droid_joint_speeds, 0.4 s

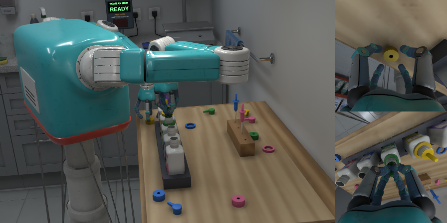R joints 78 45 -72 136 -96 90 -73, 284 -124 184, 4 0 -100, 100 -3 4, 2, tips 0 -7 123, 9 0 123, 0 9 124, -7 0 123. L joints 68 48 -87 116 -110 73 50, 356 169 45, 0 -1 -100, 83 -56 0, 54, tips 0 34 123, 34 0 123, 0 -34 123, -34 0 123. Torso joints 535. Base. Camera -357 -1292 730, 44 81 -38, 87 -50 -5

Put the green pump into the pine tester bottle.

[-0.02, -0.01, -0.02, 0.00, -0.04, -0.01, 0.00, 0.92, 0.000, -0.033, 0.010, 0.044, -0.001, 0.017, -0.001, 0.048, 0.018, -0.042, -0.001, 0.017, -0.06, -0.04, -0.03, -0.06, -0.07, -0.04, -0.01, 0.76, 0.000, -0.027, -0.001, -0.030, 0.000, -0.002, 0.000, 0.029, -0.002, 0.029, 0.000, -0.002, 0.000, 0.000, 0.000, 0.000]
